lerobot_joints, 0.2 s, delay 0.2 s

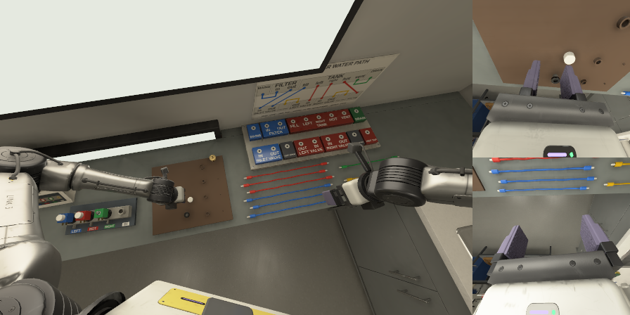R joints -46 139 18 135 84 -37 46, 370 -269 331, 7 5 -100, 52 -85 -1, 94. L joints 58 58 -117 123 40 -59 103, 270 275 81, 0 0 -100, 34 -94 0, 38. Torso joints 613. Base. Head 12 69. Camera 215 12 837, 36 8 -93, 21 -98 0
{"right_j1.pos": -46.0, "right_j2.pos": 139.2, "right_j3.pos": 17.7, "right_j4.pos": 135.0, "right_j5.pos": 84.0, "right_j6.pos": -36.8, "right_j7.pos": 45.8, "right_grip.pos": 100, "left_j1.pos": 57.9, "left_j2.pos": 58.2, "left_j3.pos": -117.0, "left_j4.pos": 122.5, "left_j5.pos": 39.7, "left_j6.pos": -59.2, "left_j7.pos": 103.5, "left_grip.pos": 40, "t1.pos": 613.4, "forward.pos": 0.0, "left.pos": 0.0, "turn_left.pos": 0.0, "pan.pos": 12.1, "tilt.pos": 68.7}

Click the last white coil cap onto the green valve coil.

{"right_j1.pos": -46.0, "right_j2.pos": 139.1, "right_j3.pos": 17.7, "right_j4.pos": 135.0, "right_j5.pos": 84.1, "right_j6.pos": -36.8, "right_j7.pos": 45.7, "right_grip.pos": 100, "left_j1.pos": 55.4, "left_j2.pos": 50.9, "left_j3.pos": -115.1, "left_j4.pos": 117.3, "left_j5.pos": 40.1, "left_j6.pos": -59.9, "left_j7.pos": 105.9, "left_grip.pos": 40, "t1.pos": 613.4, "forward.pos": 0.0, "left.pos": 0.0, "turn_left.pos": 0.0, "pan.pos": 12.1, "tilt.pos": 68.7}
